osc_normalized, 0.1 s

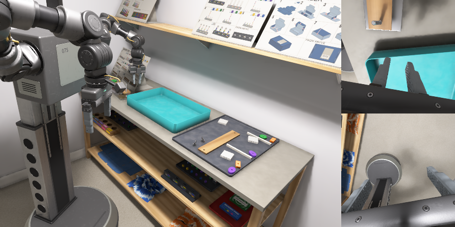R 420 -260 348, 0 0 -100, 13 -99 0, 110. L 101 645 149, 0 0 -100, 71 70 0, 31. Base. Camera 840 -840 733, -27 86 -44, 94 34 9

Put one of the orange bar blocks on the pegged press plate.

[0.000, 0.000, 0.000, 0.000, 0.000, 0.000, -1.00, 0.155, -0.080, 0.000, 0.004, 0.003, -0.033, 0.44, 0.000, 0.000, 0.000]
